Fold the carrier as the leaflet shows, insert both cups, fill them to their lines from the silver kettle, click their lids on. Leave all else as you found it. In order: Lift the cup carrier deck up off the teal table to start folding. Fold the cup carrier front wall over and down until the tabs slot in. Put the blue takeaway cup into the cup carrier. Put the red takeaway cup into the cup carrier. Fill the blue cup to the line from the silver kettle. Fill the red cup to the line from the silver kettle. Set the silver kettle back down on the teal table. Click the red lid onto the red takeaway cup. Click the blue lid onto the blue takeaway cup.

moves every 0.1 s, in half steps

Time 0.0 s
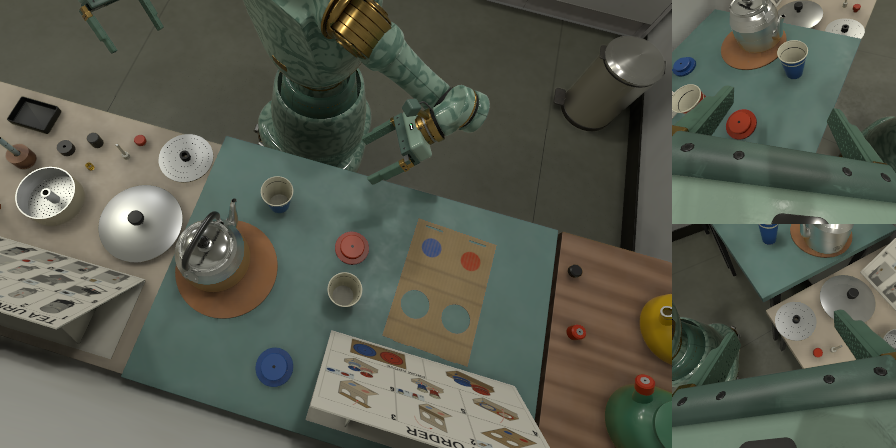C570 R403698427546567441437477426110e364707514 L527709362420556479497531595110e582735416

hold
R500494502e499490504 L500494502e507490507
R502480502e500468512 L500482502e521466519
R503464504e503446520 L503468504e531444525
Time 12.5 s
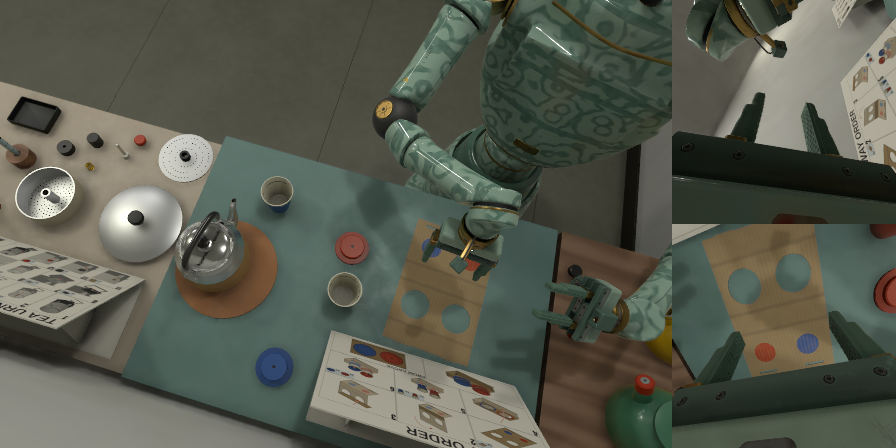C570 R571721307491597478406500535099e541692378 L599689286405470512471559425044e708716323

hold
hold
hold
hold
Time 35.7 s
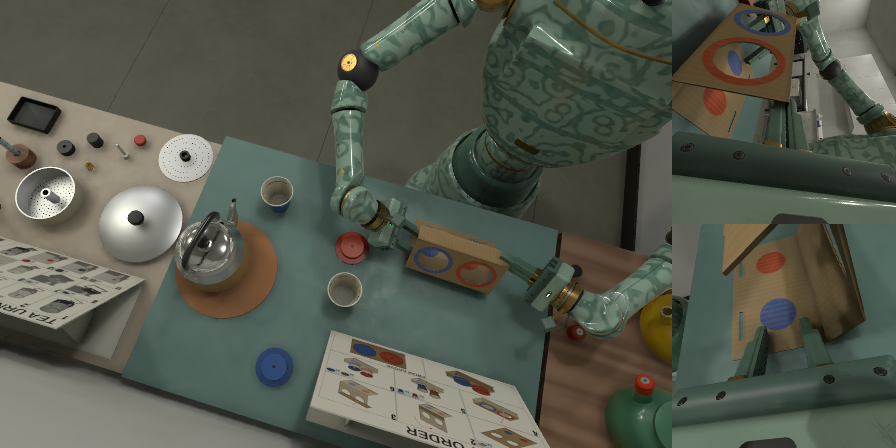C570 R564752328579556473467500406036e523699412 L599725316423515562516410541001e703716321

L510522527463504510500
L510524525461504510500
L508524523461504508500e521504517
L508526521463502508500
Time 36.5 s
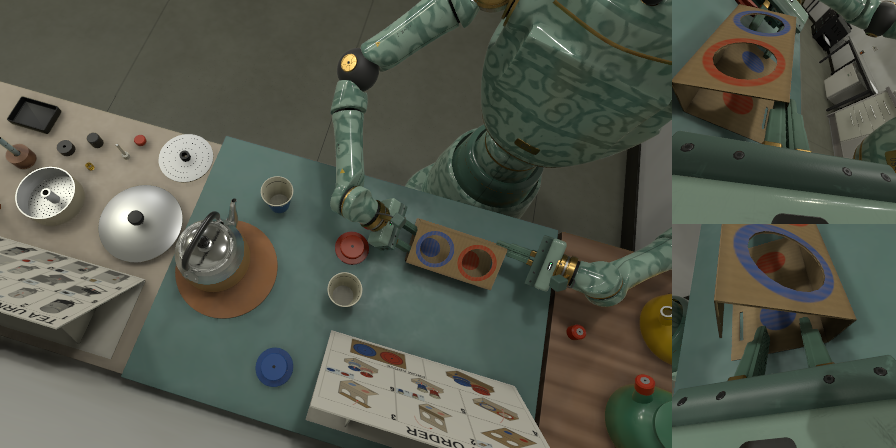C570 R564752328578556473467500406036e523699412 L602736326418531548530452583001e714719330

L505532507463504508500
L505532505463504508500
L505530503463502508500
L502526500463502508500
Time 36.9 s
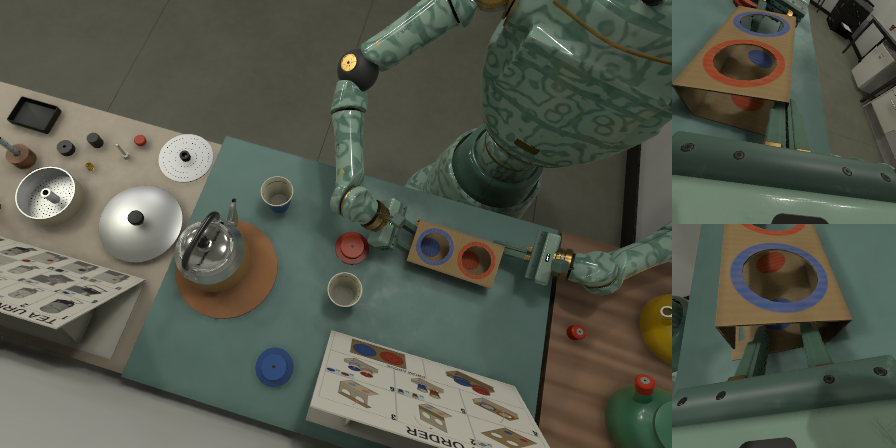C570 R563752328578556473467500406036e523699413 L603742328415535539533479592001e717720334

L501522496464502506500
L501516496472502505500
L501512496482502501500
R500518502
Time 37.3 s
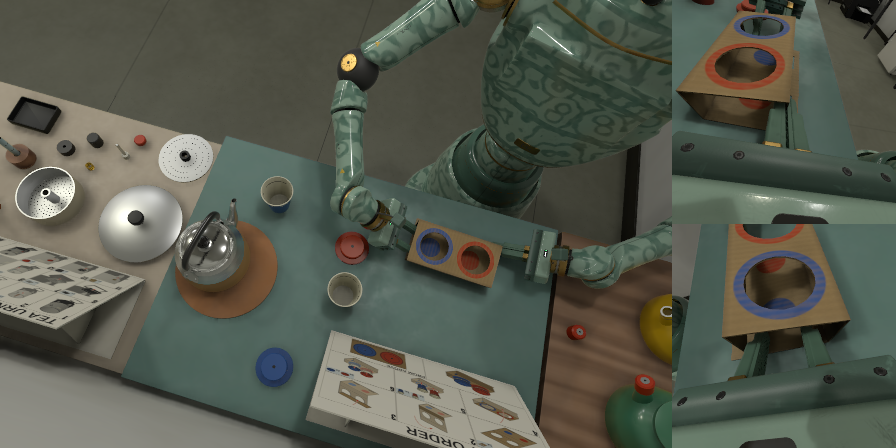C570 R563752328578556473467500406036e523699413 L603745328412536532534498594001e718720336

hold
hold
L502500500
L504498501
R501518504 L505496507
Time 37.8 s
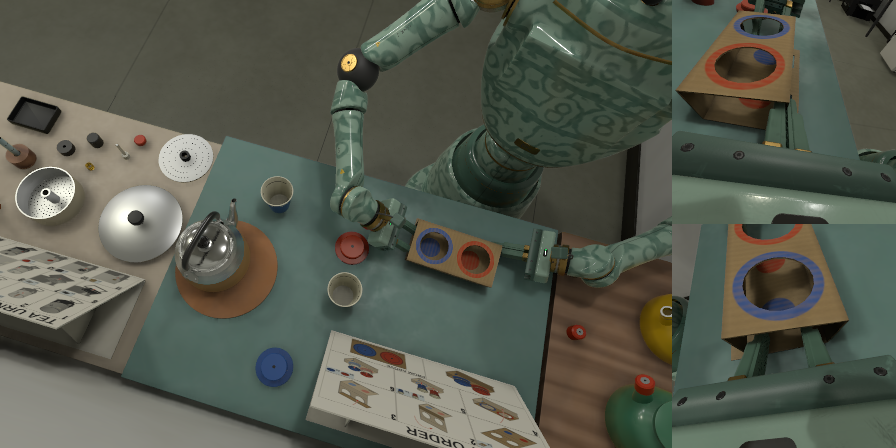C570 R563752328579555473467500406036e523699412 L603745328412536531534500594001e719720336

L506498513
L506500513
L506500509500502498500
hold
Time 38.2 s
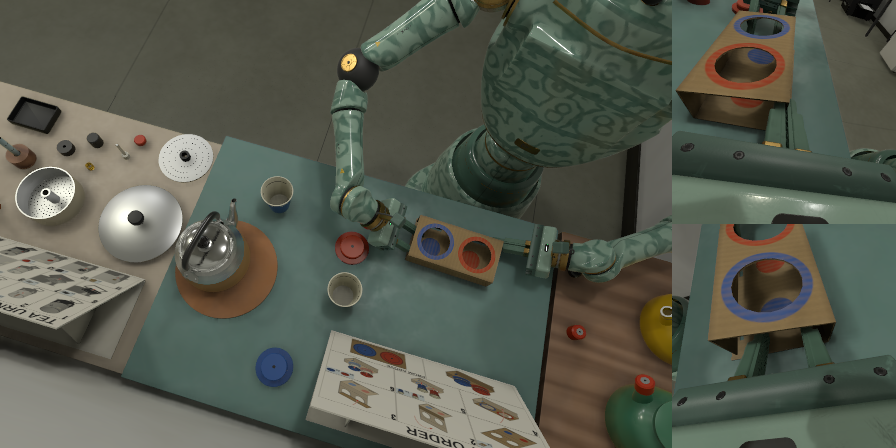C570 R563752328579555473467500406036e523699413 L604745331412536531534500594001e720720338

hold
hold
L502504500
L502506500
L502510498
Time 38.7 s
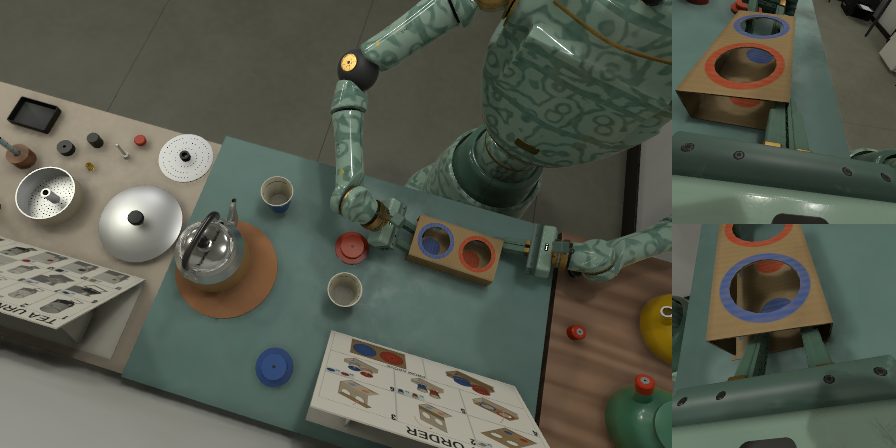C570 R563752328579555473467500406036e523699413 L604745331412536531534500594001e720720338

L502514498
L502518498
L502516498
L502512498
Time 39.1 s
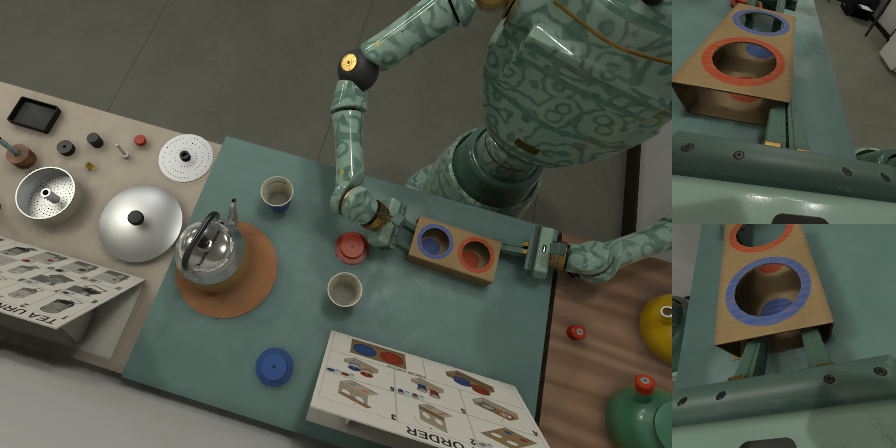C570 R563752328579555473467500406036e523699413 L604748331412536531534500594001e720720339

L502508498
L502506498
hold
hold
L502502498499500496518e498502502
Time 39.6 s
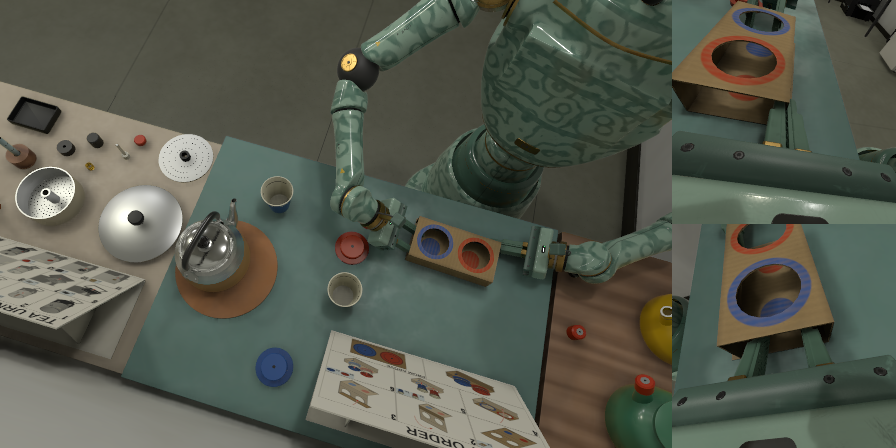C570 R563752329579556473467500406036e523699413 L604749331412536531534501594001e720720339

R500516502 L502500500500500498500
R500512502 L500498500
R498506502500500502500 L500496500500500500500
R489492506 L506494499
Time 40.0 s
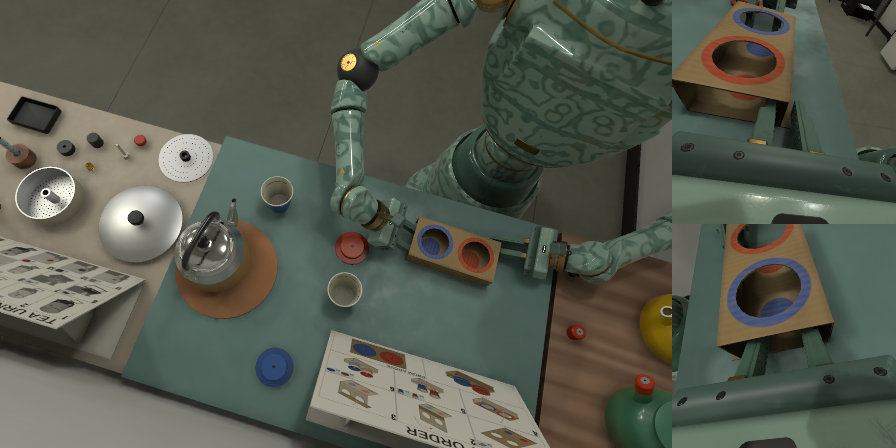C570 R563752329579556473467500405036e523699413 L604748331412536531533501594018e720721340

R477480510500500500500 L517492495
R463470512498502498500 L533486491
R454470518497504496540 L542480487
R460474525495512493540 L538484488
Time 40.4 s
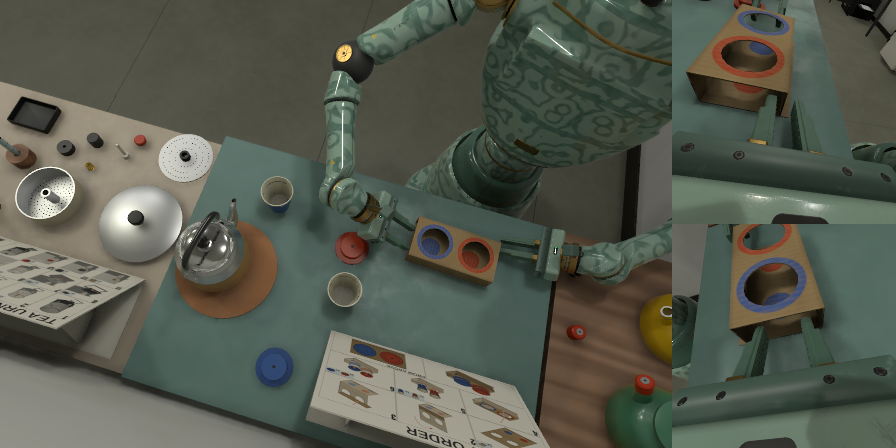C570 R557747331579555471466499406039e520696417 L609746329412536531533501594018e725717339

R472478527492520487540 L525488492
R480482528489528484525 L512494498
R484484525489532482500
R484486525491532481500
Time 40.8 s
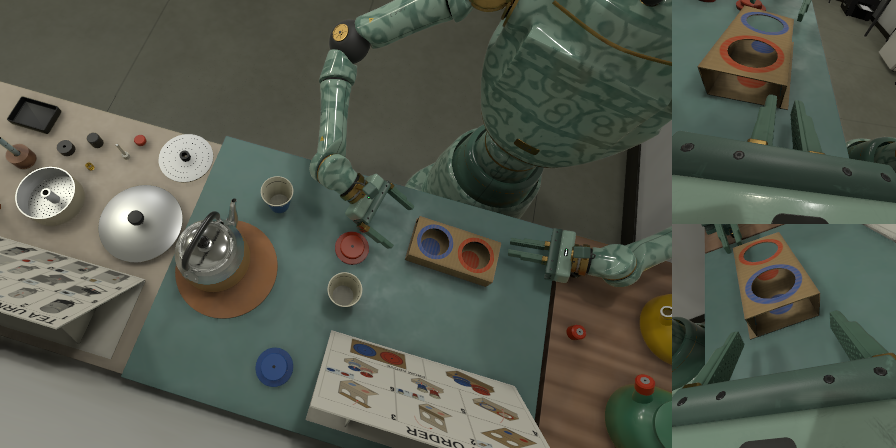C570 R552743336577545455451497413101e519697432 L614744328412536531533501594018e728715339

R484486525495532481500
R482484523495534481500 L500500500
R479484522497536482500
R477486522499534482500
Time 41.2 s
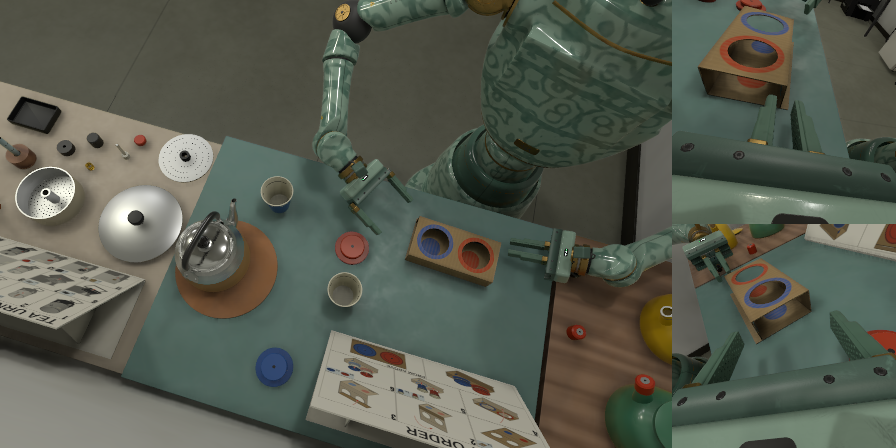C570 R548740341569532435431502428101e521697446 L614744327412536531533501594018e728715339

R475486520499534482500
R475486520501536484500
R475486520501536484500
R473488519503534483500
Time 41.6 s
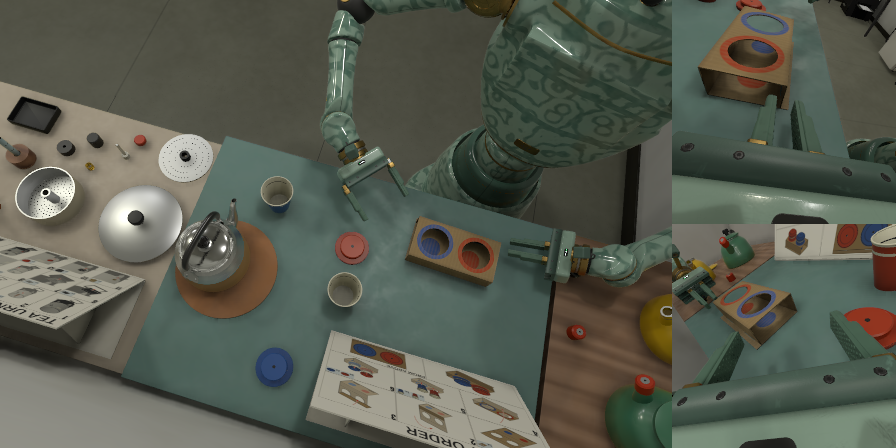C570 R542736346551524417414514451101e524695458 L614744327412536531533501594018e728715339

R468488517506534485500
R468488517506534485500
R468488517506534485500
R464488516507534491500
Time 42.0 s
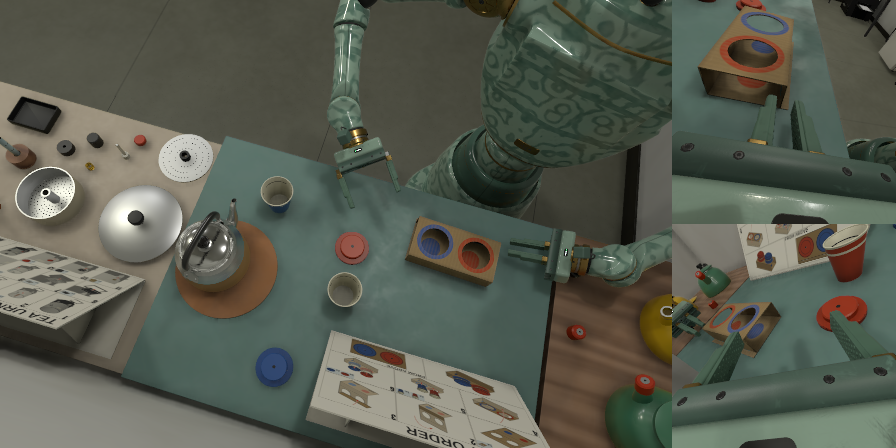C570 R535734350531524408407526475101e526692467 L614744327412536531533501594018e728715339

R462486516508532497500
R460486515508530509500
R458488515507526519500
R456488513507524527500
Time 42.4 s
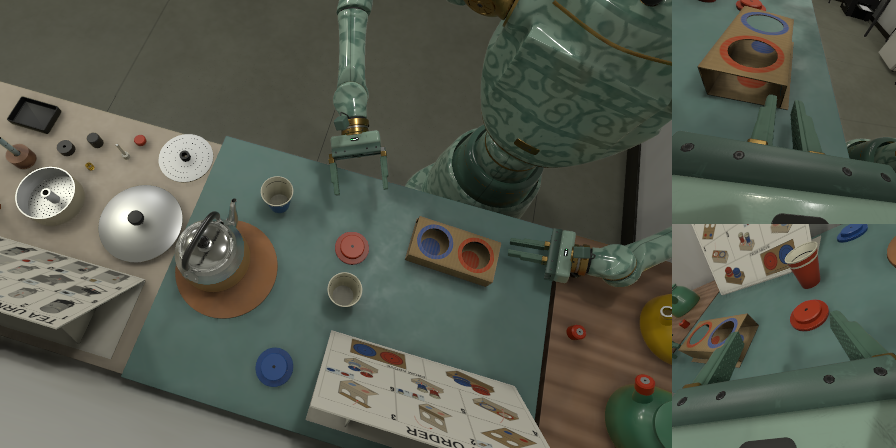C570 R526731354509530405402522498101e527687473 L614744327412536531533501594018e728715339

R453488512507522529500
R453486512507524527500
R453486510508526521500e494482503
R455486507510530509500
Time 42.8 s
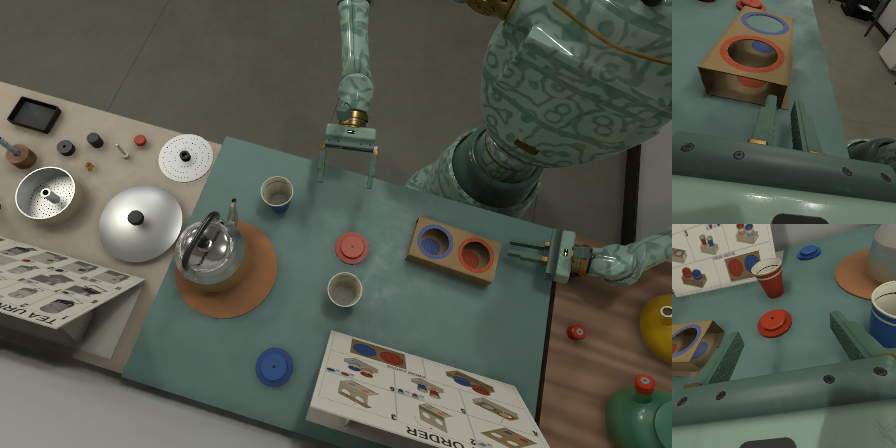C570 R516728356486535407401502516101e526682475 L614744327412536531533501594018e728715339

R454488505510534496500
R456490505509534490500
R456492505510534486500
R454490504514534484500
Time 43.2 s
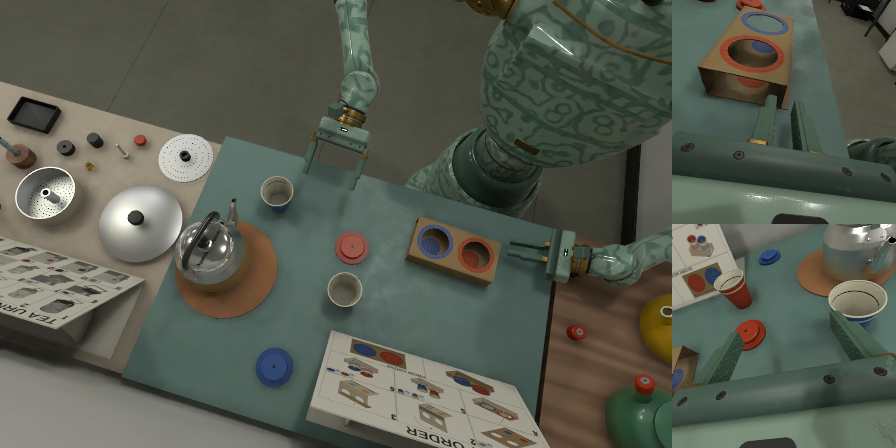C570 R506726358466543416409506540101e522677472 L614744327412536531533501594018e728715339

R454490504515534483500
R456492503518532485500
R456494503520530485500
R456494501522528484500
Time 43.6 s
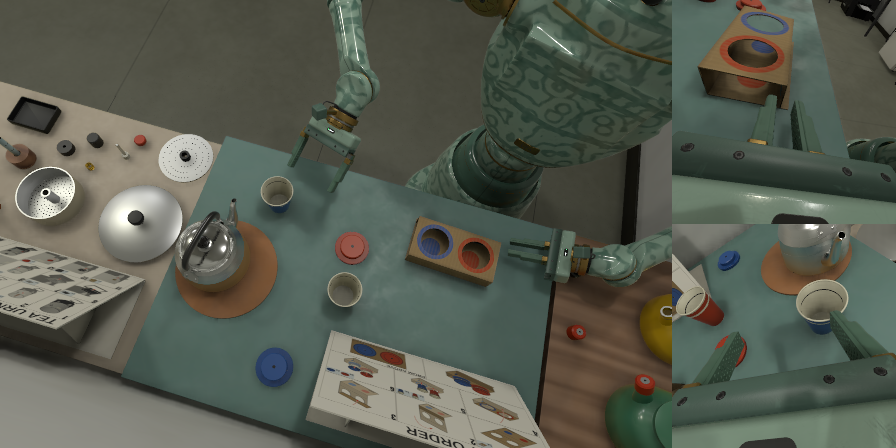C570 R496725358454557432422509561101e518676466 L614744328412536531533501594018e728715339

R455494499524526484500
R459494499525524482500
R461494498527522481500
R465496498527518481500
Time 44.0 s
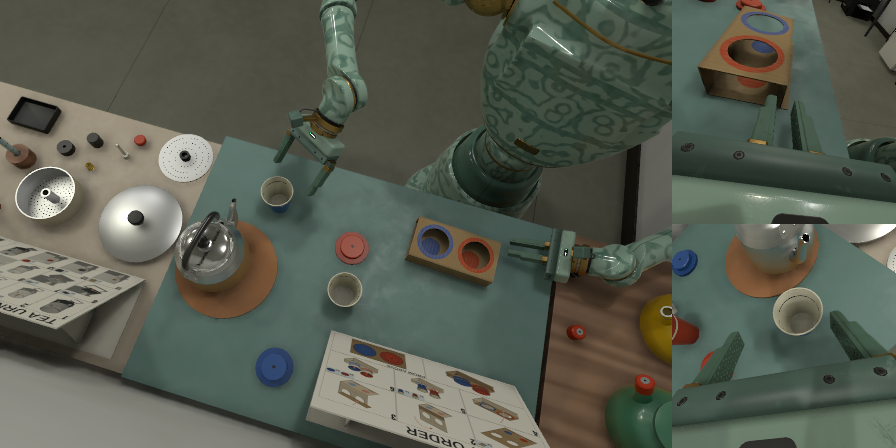C570 R487723358452574453435506576101e516682456 L614744327412536531533501594018e728715339

R469496497525516482500
R477496498520512487500
R488496498515508491500
R494498501
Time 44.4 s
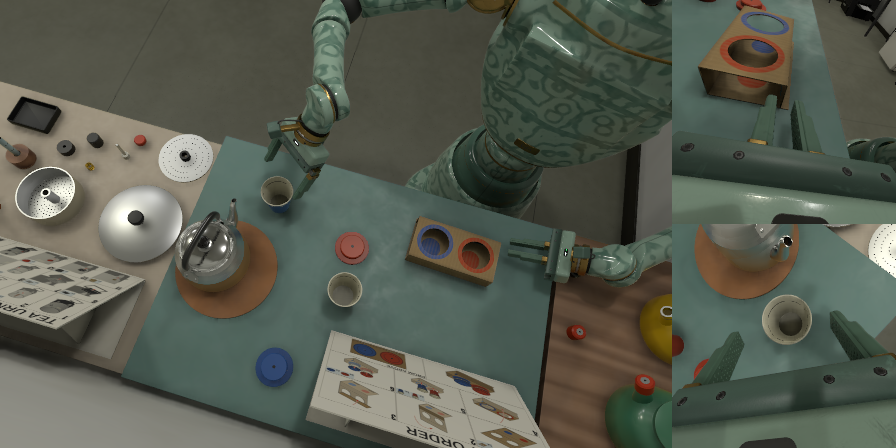C570 R482723357457585469442500581101e514685446 L614744327412536531533501594018e728715339

hold
R500500502
hold
R500502500
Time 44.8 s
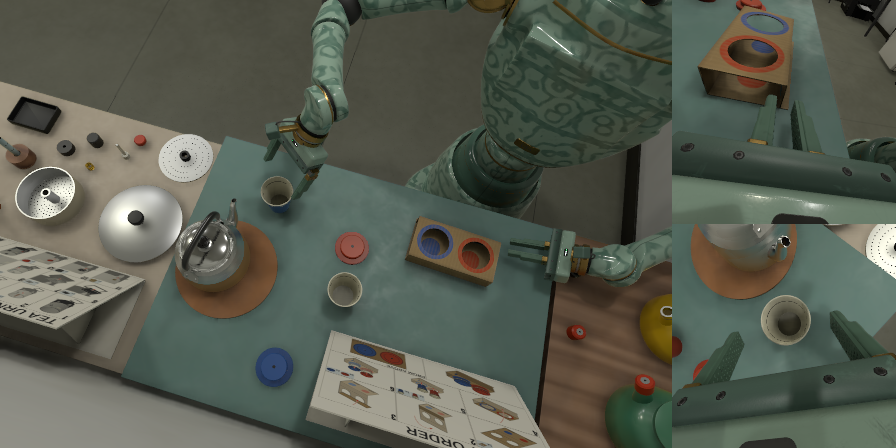C570 R482723357457585470443500582101e514685445 L614744327412536531533501594018e728715339

R498510498
R495522497
R489540494
R484554490
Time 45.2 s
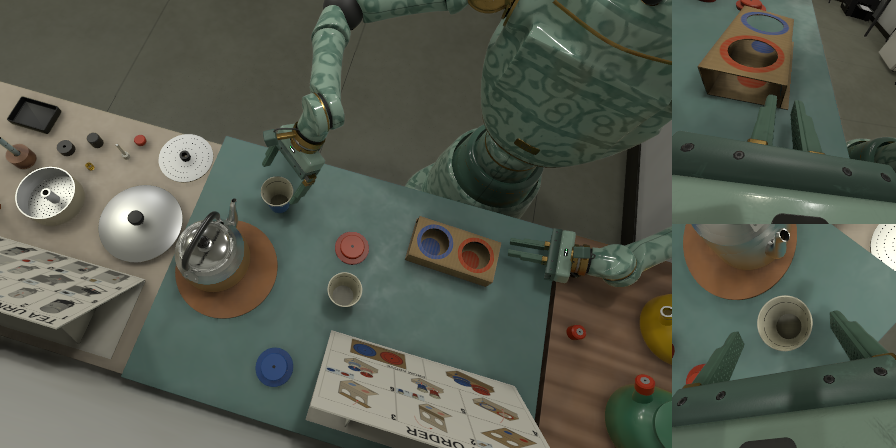C570 R480729356457585470443500582101e515687444 L614744327412536531533501594018e728715339

R482554487
R482546489500500500497
R487532492500500500496
R493518495
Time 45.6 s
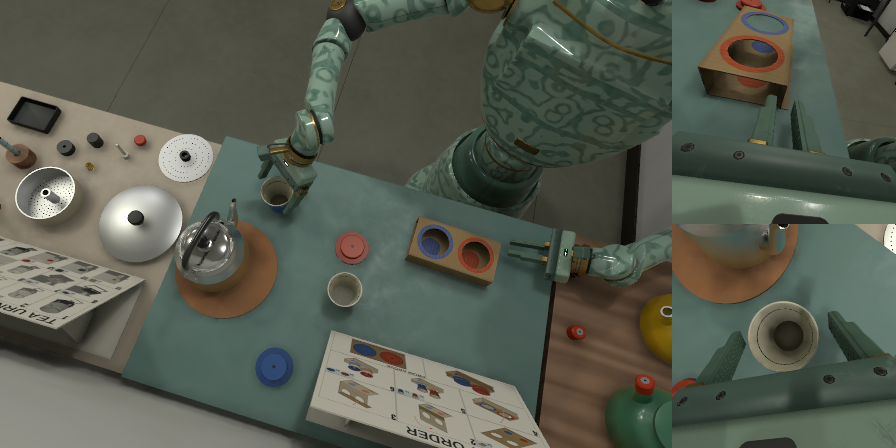C570 R476738354457585470443500582097e517692441 L614744327412536531533501594018e728715339

R497506496500500500497
hold
R500500502500500500497
hold
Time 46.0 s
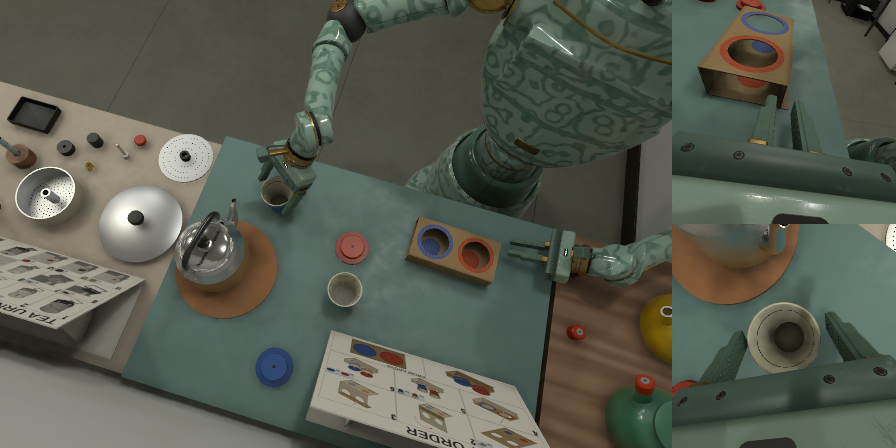C570 R476739354458586470442500582091e517692440 L614744327412536531533501594018e728715339

R500498500500500500497
R500498500
R500498500500500500497
hold
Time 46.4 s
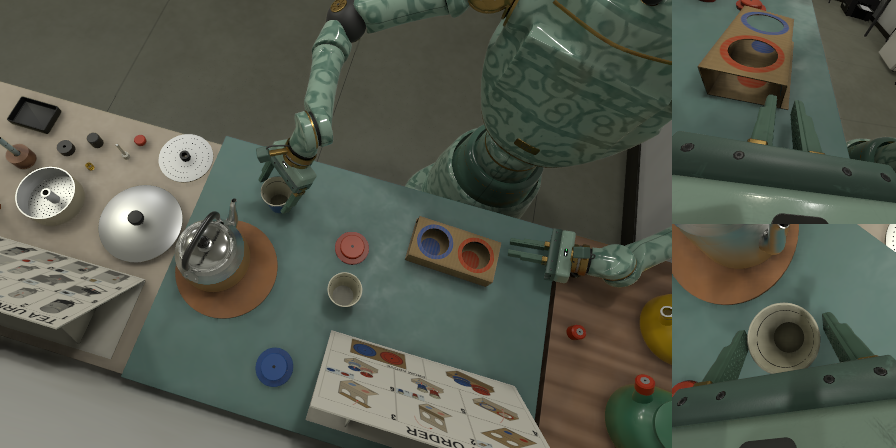C570 R476739353458586470442500582085e517692440 L614744327412536531533501594018e728715339

R500500500498500500497
hold
R500498502500500500497
hold
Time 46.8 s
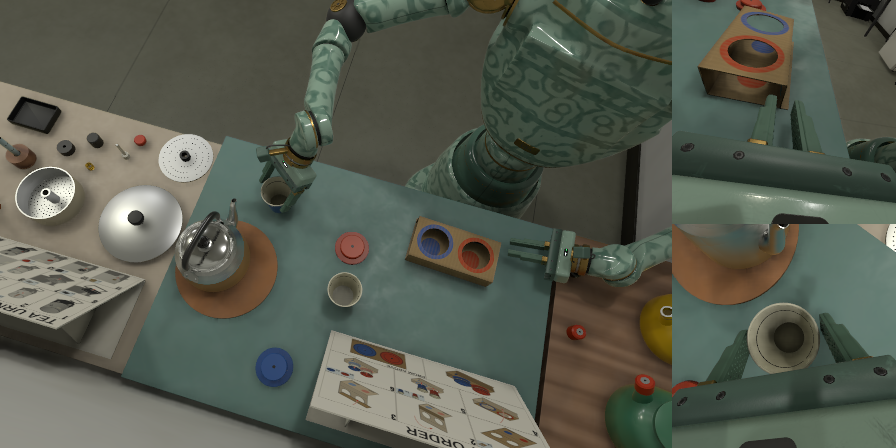C570 R476739354458585470442500582079e517692441 L614744327412536531533501594018e728715339

R502498500500500500497
R502500500
R500500500500500500497
hold
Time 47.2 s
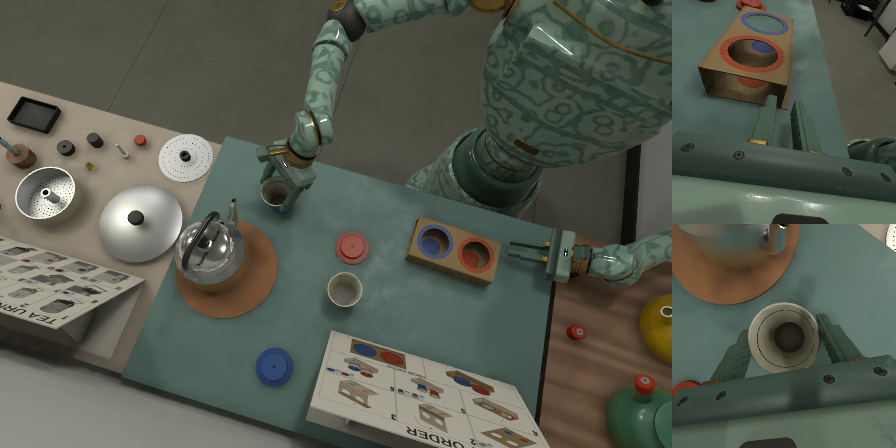C570 R476739353458585470442500582073e517692441 L614744327412536531533501594018e728715339

R500498500500500500497
hold
R502500502500500500497
hold
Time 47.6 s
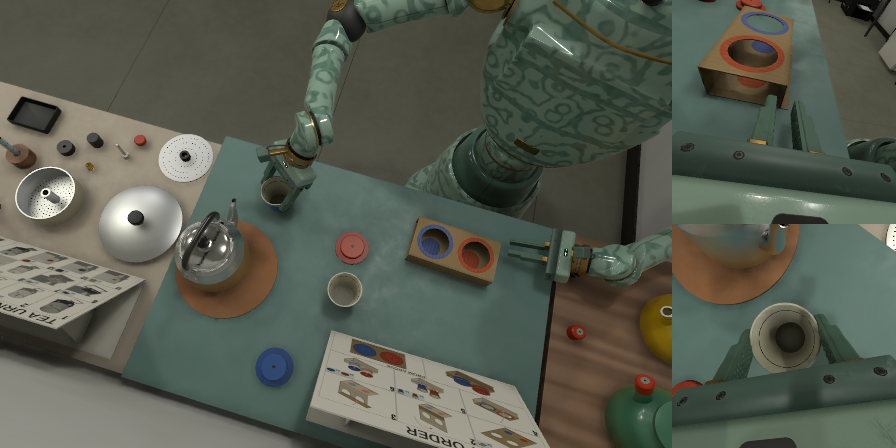C570 R476739353458585470442500582069e517692441 L614744327412536531533501594018e728715339

hold
hold
R500498500500500500497
R500498500500500500509
R500500500500500500497
R500500500500500500509
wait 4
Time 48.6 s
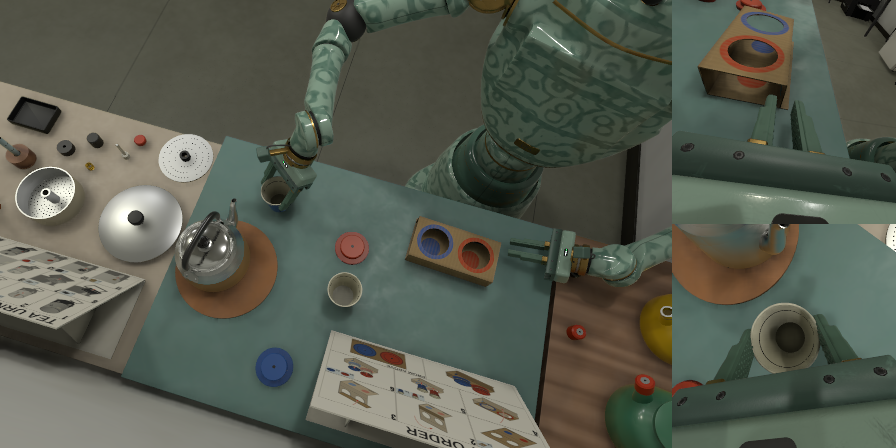C570 R476739353458585470442500582067e517692441 L614744327412536531533501594018e728715339

R500492500 L500488500
R502482500e500502500 L500476500
R516470497500494500500 L500458500
R535466490500488500500 L500446502
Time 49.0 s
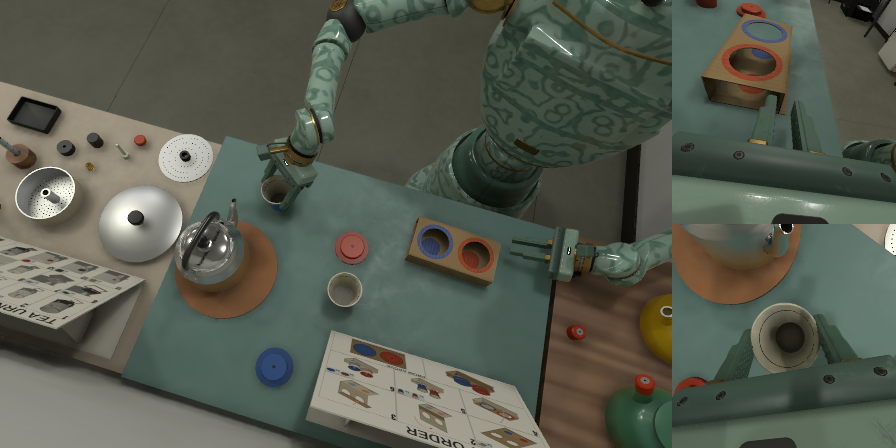C570 R478736353458585469441500581067e517692441 L614739327412536531533501594018e729714338

R560464480500482502500 L500450502
R581470475500476500500 L500466500
R590474471500470500500 L500484500
R594476468500468500500
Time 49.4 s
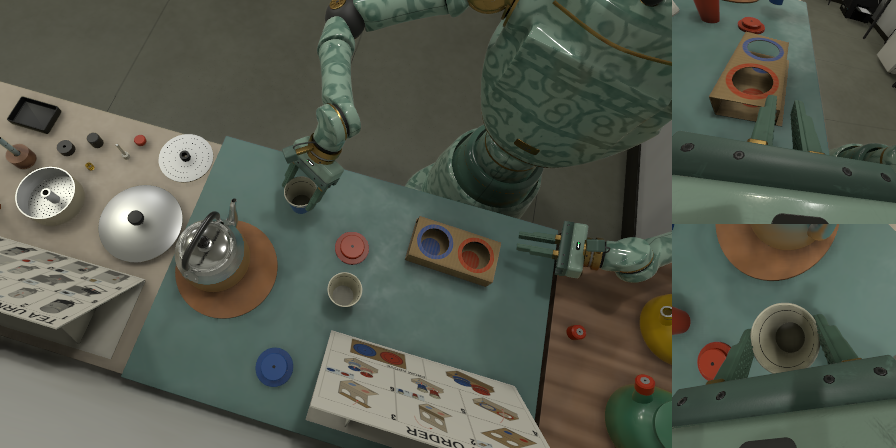C570 R491729349462585464431500572067e516691441 L614732327412536531533501594018e730712335

R596476468500470498500
R596476470500470498500
R596476470500470498500
R594476470500470500500e508516462
